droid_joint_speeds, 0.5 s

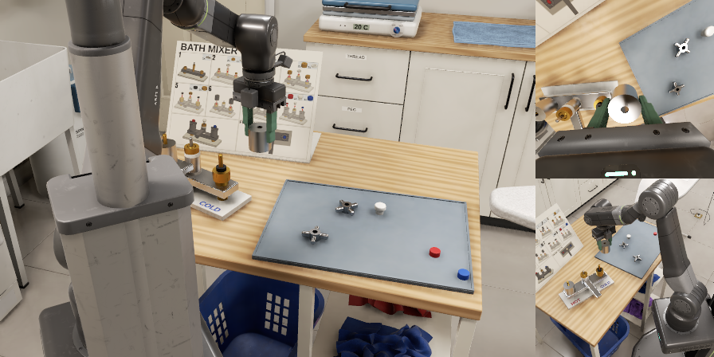R joints 44 33 83 0 64 18, 371 -392 189, -1 0 -100, -88 -48 0, 50. Torso joints 481. Base. Camera -660 67 737, 78 -36 -51, -42 -91 0

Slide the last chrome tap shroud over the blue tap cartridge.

[-0.34, -0.10, 0.19, 0.00, -0.09, 0.34, 0.63, 0.000, 0.000, 0.000, 0.000]
